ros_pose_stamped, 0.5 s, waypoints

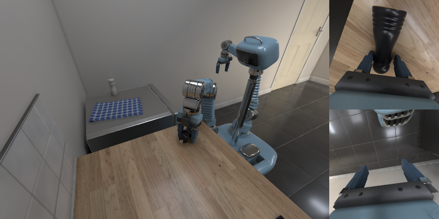R 424 -202 931, 0 0 -100, 0 100 0, 94. L -161 527 930, -7 13 -99, -87 -49 0, 58. Camera -575 806 1405, 77 -33 -55, -41 -91 -4
right_pose: {position: {x: 0.4243, y: -0.2021, z: 0.9309}, orientation: {x: -0.001, y: -1.000, z: 0.000, w: 0.001}}
right_gripper: {position: 0.0940}
left_pose: {position: {x: -0.1608, y: 0.5273, z: 0.9299}, orientation: {x: -0.862, y: 0.502, z: 0.064, w: 0.040}}
left_gripper: {position: 0.0577}

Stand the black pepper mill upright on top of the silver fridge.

right_pose: {position: {x: 0.4244, y: -0.2019, z: 0.9310}, orientation: {x: -0.001, y: -1.000, z: 0.000, w: 0.001}}
left_pose: {position: {x: -0.1630, y: 0.5331, z: 0.9270}, orientation: {x: -0.864, y: 0.504, z: 0.015, w: 0.010}}
